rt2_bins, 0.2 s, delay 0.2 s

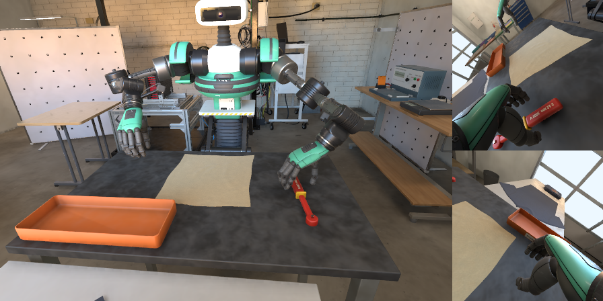R 547 -211 117, -2 15 -99, 99 12 0, 50, tips 15 14 124, 21 79 126, 4 79 125, -12 80 122, -28 82 109. L 597 286 43, -2 0 -100, -12 99 1, 68, tips 15 -5 125, 21 -88 126, 4 -89 125, -12 -89 122, -28 -91 109. Base. Camera 1232 164 438, -90 -13 -42, -13 99 -4

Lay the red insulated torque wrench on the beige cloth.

0 128 128 128 128 128 128 121 128 128 128 128 128 128 128 128 128 128 128 128 128 128 128 128 128 116 128 128 128 137 128 122 128 128 134 128 128 135 128 128 135 128 128 136 128 128 128 128
